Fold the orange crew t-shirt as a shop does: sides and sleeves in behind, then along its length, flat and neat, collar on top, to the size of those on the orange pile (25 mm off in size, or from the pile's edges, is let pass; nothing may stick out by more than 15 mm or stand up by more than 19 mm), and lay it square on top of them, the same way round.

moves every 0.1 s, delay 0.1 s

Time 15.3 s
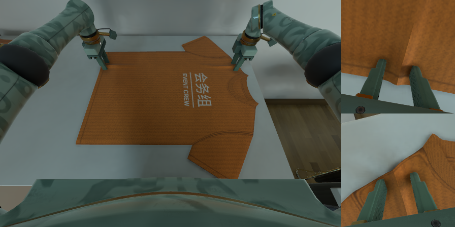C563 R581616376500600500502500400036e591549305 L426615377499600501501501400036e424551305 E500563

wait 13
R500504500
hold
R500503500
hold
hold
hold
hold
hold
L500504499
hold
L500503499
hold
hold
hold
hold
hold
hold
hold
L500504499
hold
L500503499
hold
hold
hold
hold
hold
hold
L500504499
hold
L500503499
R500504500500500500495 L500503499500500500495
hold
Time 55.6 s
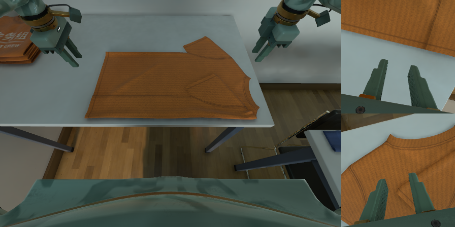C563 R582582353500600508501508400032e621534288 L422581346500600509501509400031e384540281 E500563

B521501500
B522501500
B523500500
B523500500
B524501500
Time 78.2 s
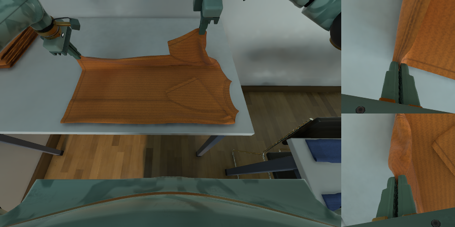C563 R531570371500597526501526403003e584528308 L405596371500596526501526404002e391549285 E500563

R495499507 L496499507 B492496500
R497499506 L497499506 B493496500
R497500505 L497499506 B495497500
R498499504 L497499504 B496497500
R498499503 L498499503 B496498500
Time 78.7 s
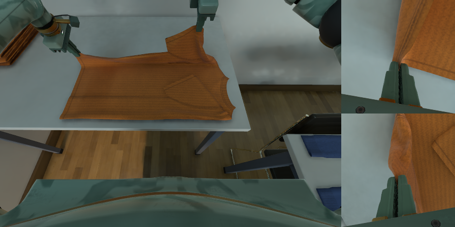C563 R529570374500597526501526403003e580527309 L404596374500596526501526404002e394549288 E500563

R499499502 L499500502
R499499501 L499499501 B498499500
hold
hold
hold
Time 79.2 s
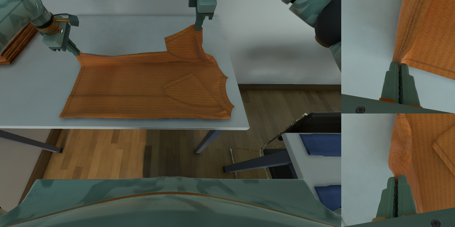C563 R528570375500597526501526403003e579527309 L403596375500596526501526404002e394549289 E500563

hold
hold
R500499497
R500498488501500500500 L500498495501500500500
R500498478502500500500 L501497491
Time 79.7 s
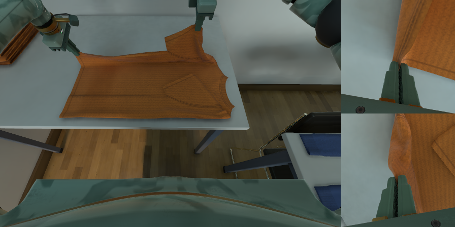C563 R528570374500596526501526404003e580527309 L403596375500596527501527404002e394549288 E500563

R500499472503500500500 L501497489502500500500
R500502472502500500500 L500498489503500500500
R500504473502500500500 L500501489
R500505473502500500500 L500502489502500499500
R500506473502500500500 L500502490503500499500
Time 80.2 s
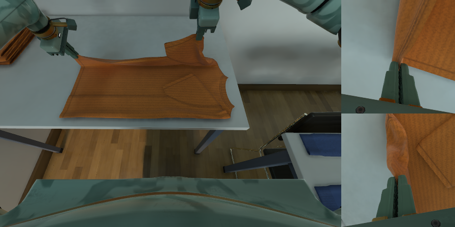C563 R529571360500595531501531405003e591529306 L403596369500595530501530405002e388550282 E500563

R500508474502500500500 L500502490503500500500
R500509475502500500500 L500503490503500500500
R500510476502500500500 L500503490
R500511476502500500500 L501503491502500500500
R500512477502500500500 L500504492503500500500
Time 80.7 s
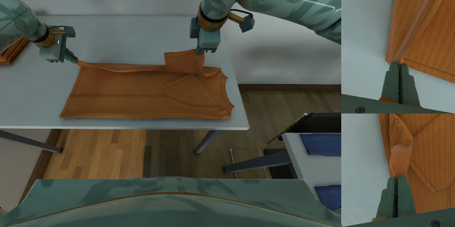C563 R529576347500593536501536407003e597532304 L403598365500594535501535406002e383551276 E500563

R500513478502500500500 L500505492503500500500
R500514479502500500500 L500505492503500500500
R500515480502500500500e506504497 L500505492
R500516481502500500500e505503498 L500505492502500500500
R500516483503500500500e504502498 L500506493503500500500
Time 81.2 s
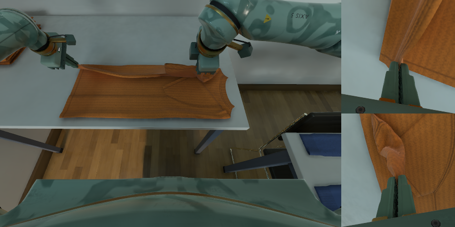C563 R529584337500592540501540408003e600535303 L403601361500592539501539408002e380552271 E500563

R500518483e503501499 L500507493503500500500
R500518485502500500500e502502499 L500506494503500499500
R500519486502500500500e501503500 L501507494503500499500
R500519487503500500500e499501500 L500506496503500500500
R500520488e498499501 L500508496503500500500
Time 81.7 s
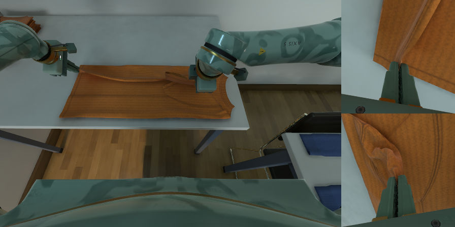C563 R529594330500590544501544410003e601536302 L403605358500590544501544410002e378553266 E500563

R500521490502500500500e497498502 L500507496503500500500
R500521492503500500500e495499503 L500508496
R500521493e494499503 L500508497502500500500
R500521494502500500500e494501503 L500508497503501500500
R500522496503500500500e494504503 L500508498503500500500
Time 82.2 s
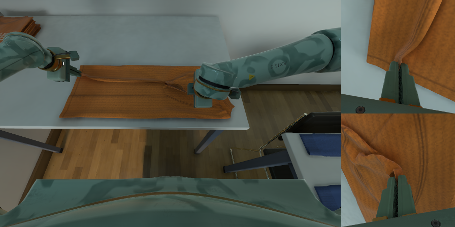C563 R529605326500588547501547412003e598536304 L403609357500588548501548412002e377554263 E500563

R500521497503500500500e492502504 L500507499503500500500
R500513498e494498503 L501505499
R500504499
hold
L500500500
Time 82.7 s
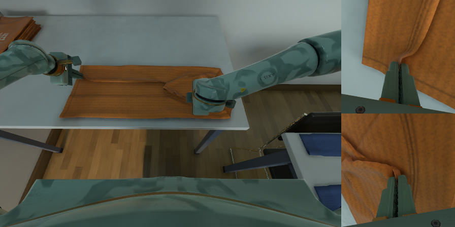C563 R529611325500587550501550413003e595536305 L403611356500587550501550413002e376554262 E500563

hold
hold
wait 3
R499499498
R498499497
R498500496499500500500
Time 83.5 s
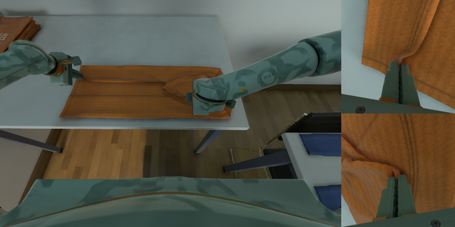C563 R528611325500587550501550413003e595536305 L403611357500587550501550413002e376554262 E500563

R498500496
R498500496
R497499496499500501500
R497499496
R498500496499500500500
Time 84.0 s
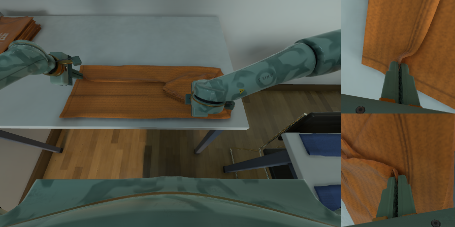C563 R527611323499588548500548412003e594536305 L403611357500587550501550413002e376554262 E500563

R498500496
R498500497
R499499498
hold
hold
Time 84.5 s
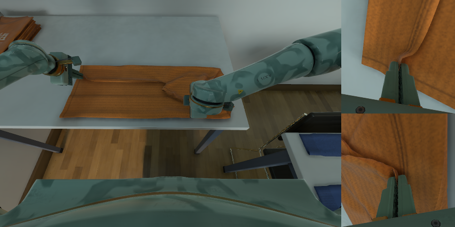C563 R526611322500588548501548412003e593536306 L403611357500587550501550413002e376554262 E500563

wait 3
R499500498499500500500 L500499499
R498500497
R498500496499499500500 L500499498
R498500496499499500500 L500500498
R498500496499500500500
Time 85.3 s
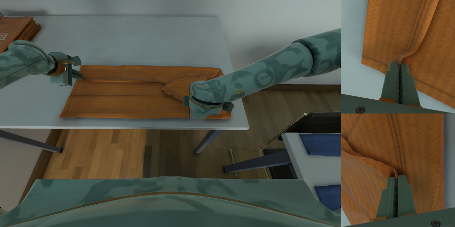C563 R526612321499589546501546411003e593536306 L403611356500587550501550413002e376554262 E500563

R498499497499500500507 L500499499501500500510
R499499498499500500500 L500499499501500500508
R500498499499500500515 L500498499500500500508
hold
R500498500500500500510 L500498500500500500509
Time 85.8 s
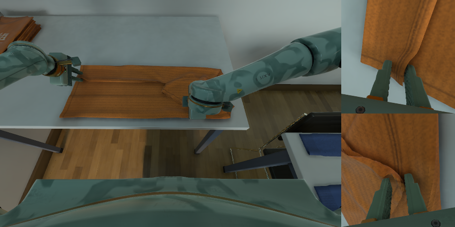C563 R525611320499590545501545410021e592536306 L403611356500587550501550413020e376554262 E500563

hold
R500498499 L500498499
R500498495499500500500 L500498495499500500500
R500498492498500500500 L500498492498500500500
R500498490497500500500 L500498490498500500500
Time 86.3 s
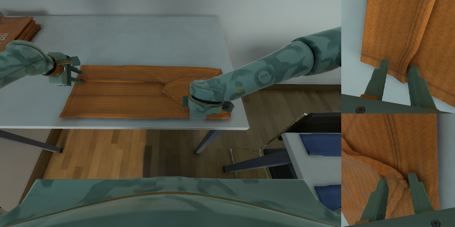C563 R525611318499590543501543410031e592536306 L403610354500587549501549413029e375553261 E500563

R500498490497500500500 L500498490498500500500
R500498490497500500500 L500498490497500500500
R500498490497500500500 L500498490497500500500
R500498490497500500500 L500498490497500500500
R500497490496500500503 L500496490497500500503
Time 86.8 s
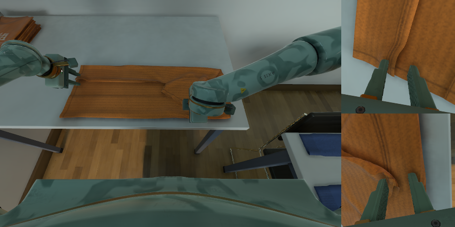C563 R525610313499592538501538408031e593536306 L403610349500589545501545411029e374552259 E500563

R500490491493500500503 L500489489493500500500
R500481493490500500500 L500481487489500500500
R501477494489500500500 L501476487487500500500
R502477496489501500504 L502475487487499500505
R510480506491507501500 L508479490490494500500
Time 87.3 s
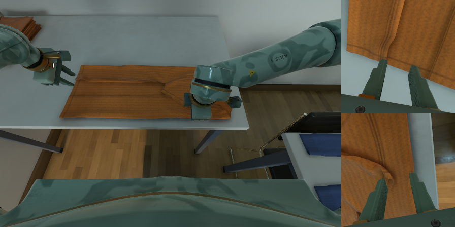C563 R525601310500597523501523403038e596531305 L404601343500596529501529404037e374548261 E500563

R519483517493513502500 L516483492492489499500
R524485524495516502500 L521485493493487499500
R525485525495516501505 L522484493494486498505
R524485524495516501500 L521485493494486498500
R524485524496516501500 L521485493494486498500
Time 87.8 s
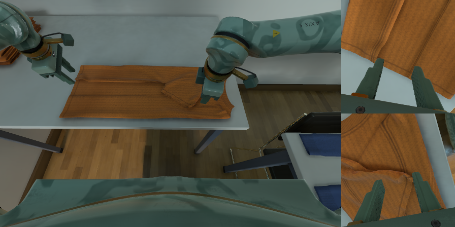C563 R536593321501599512475512404043e606528299 L413593339498599517524517404042e377546268 E500563

R524486524496516502500 L522485493494486499500
R524486524496516502505 L521485493494486499505
R524486524496516501500 L521485493494486498500
R524485524496516501500 L521485493494486498500
R524485523495516501500 L522485493494486498500
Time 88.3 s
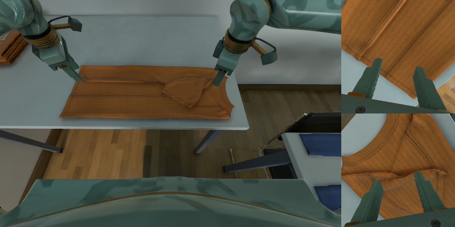C563 R549585334500600504448503415048e612525295 L424585336498600506548506412047e381541276 E500563

R522486522496515501500 L521486494494487498500
R514491514498509501500 L512490496496492499500
R505496505499503500503 L504496498498497500503
hold
hold
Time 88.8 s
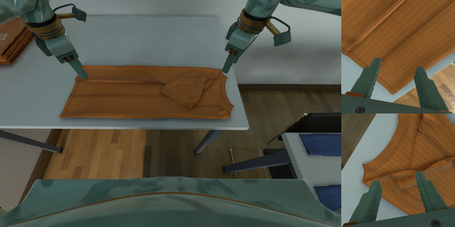C563 R555582340499600499436499423051e612524295 L430581334499600500558500419050e384538280 E500563

R500500499501500500500
hold
hold
R500499500
hold
hold
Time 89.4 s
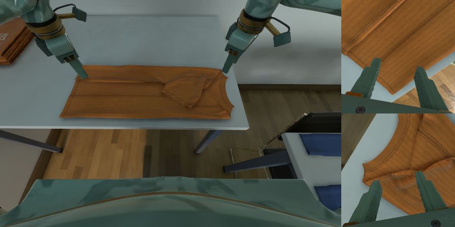C563 R555582340499600500436499423051e612524295 L430581334499600500558500419050e384538280 E500563

B502496504
B506489511
B511481518
B515475525
B519470531
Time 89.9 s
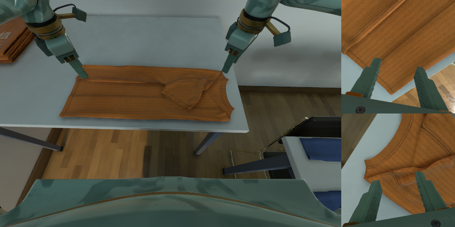C563 R555581340499600500436500423051e613524297 L430581334499600500558500419050e384538280 E500563

B521466534
B522464536
B522464536
B521466534
B518470530
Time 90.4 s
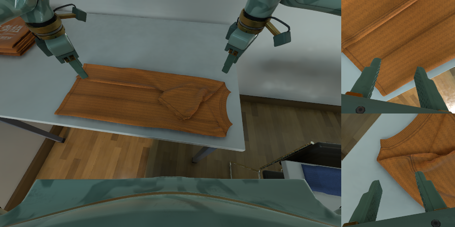C563 R555582340499600500436499423051e613524297 L430581334499600500558500419050e384538279 E500563

B515475524
B511482518
B506490510
hold
hold
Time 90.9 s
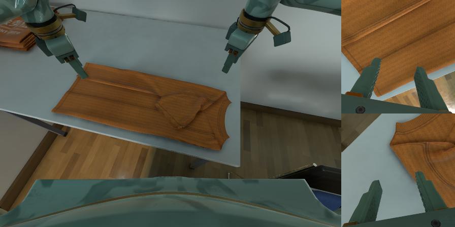C563 R555582340499600500436499423051e612524295 L430581334499600500558500419050e383538280 E500563

hold
hold
B500499499
B500495490
B500489478
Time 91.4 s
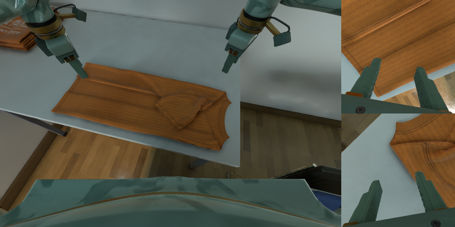C563 R555581340499600500436499423051e614524294 L430581334499600500558500419050e385538281 E500563

B499486471
B499489478
hold
hold
hold
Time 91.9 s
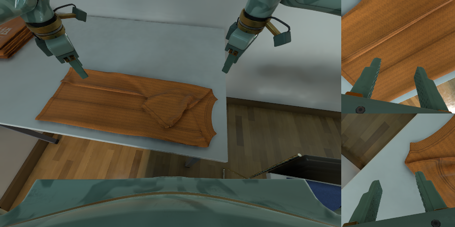C563 R555582340499600500436499423051e612524295 L430581334499600500558501419050e383538280 E500563

hold
hold
hold
hold
R498502499500505500500 L514501492500497500500
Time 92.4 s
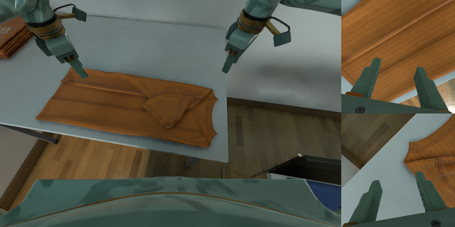C563 R555582340499600500436499423051e612524295 L430581334499600500558500419050e384538280 E500563

R497504498500510500500 L528502485500493500500
R496505498500511501500 L534503482501491501500
R496505498500511501500 L533503482501491501500
R496506498500512501500 L534503482500492500500
R496506498500512501497 L534503481500492500497
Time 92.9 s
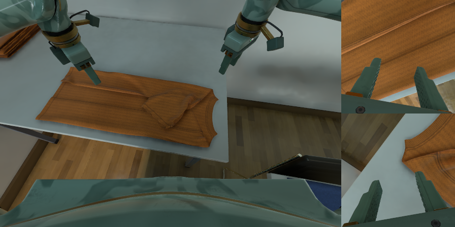C563 R553584339498600500424499435051e612526295 L444583327498600501568502427050e388537285 E500563

R496505499500512501500 L534503481500491500500
R495505499500512500500 L534503482500491500500
R495505498500512500500 L534503482500492500500
R495506498500511501500 L534502482501492500500
R496506498500511501500 L534503481500492500500
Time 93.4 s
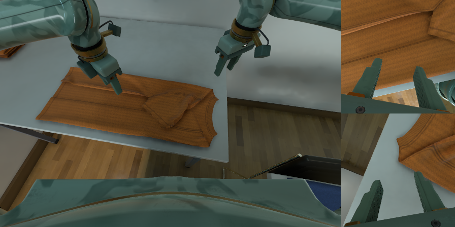C563 R551587339497600500412498453048e611529296 L462585317497600501578503438047e397534293 E500563

R496505498500512501500 L533503482500492500500e525498517
R496505499500512501500 L534503482500491500500e527498517
R496505499499512500500 L534503482501491500500e529497517
R496505498499512500500 L534503482501492500500e531495516
R495505498500511501500 L533503482500492500500e534495515
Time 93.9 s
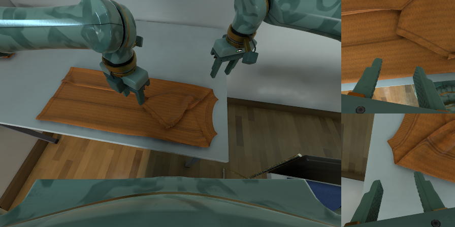C563 R549590338496600500404496473048e610532297 L480587308496600501587504451047e411532302 E500563

R495505498501511501500 L533502482500492500500e534495513
R496506498500512501497 L534503481500491500497e536496512
R496505499500512500500 L534503482501491500500e537495510
R496506499500511500500 L534504482500492500500e538496508
R497506498500509501500 L534506484500494500500e539499506
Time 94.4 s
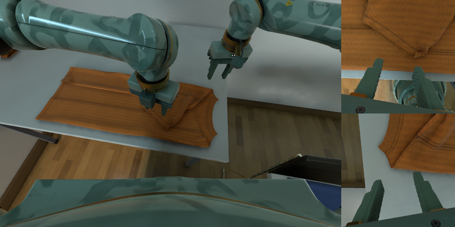C563 R546593338496600501400496494045e609535297 L497589299495600501594505466044e431529308 E500563

R499507497500506502500 L535510486501495501500e540504505
R500508497500505502500 L535512487501495501500
R499508497500505502500 L535513487501495501500
R499508496500505501500 L535513487501495500500
R499509496500504501500 L535512488501496500500
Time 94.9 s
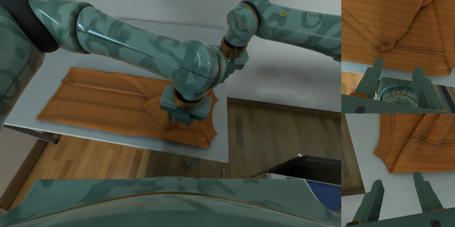C563 R545598337493600501400493505045e610539296 L516595292492600501597508475044e453531309 E500563

R500508497500504501500 L536512488501496501500
R500508497500505502500 L536512487501495501500e540510491
R499508497500505502500 L536513487501495501500
R499508497500504501500 L533512488500496500500
R499505498500503501500 L521507492
